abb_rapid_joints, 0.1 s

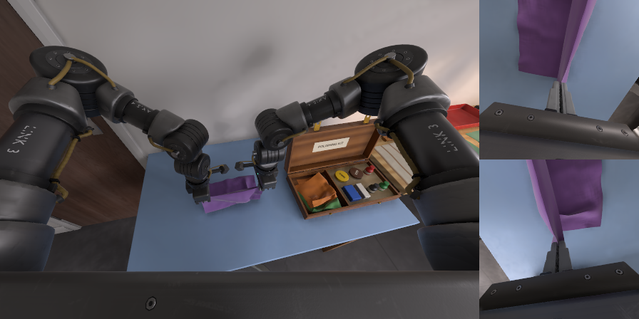R joints 100 9 -118 113 -62 -1 90, 428 -84 96, 0 0 -100, 98 21 0, 3. L joints 100 14 -119 126 -62 -8 121, 383 124 96, 0 0 -100, -98 -22 0, 2. Torso joints 738. Base. Head 0 52. Camera 126 0 647, 62 0 -78, 0 -100 0
T_ROB_R: MoveAbsJ [99.5,8.6,-118.1,113.3,-61.9,-1.2,89.7], vmax, fine, tool0;
T_ROB_R: g_MoveTo 2.6;
T_ROB_L: MoveAbsJ [99.6,13.5,-119.2,126.1,-62.4,-7.7,120.7], vmax, fine, tool0;
T_ROB_L: g_MoveTo 2.4;
Set_torso [738.1];
Set_base [0.0,0.0,0.0];
Set_head [-0.1,51.6];

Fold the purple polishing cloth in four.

T_ROB_R: MoveAbsJ [98.9,8.3,-118.4,109.8,-61.5,-0.4,86.9], vmax, fine, tool0;
T_ROB_R: g_MoveTo 1.5;
T_ROB_L: MoveAbsJ [99.1,14.4,-119.6,123.4,-62.1,-7.1,117.5], vmax, fine, tool0;
T_ROB_L: g_MoveTo 1.5;
Set_head [0.0,51.6];
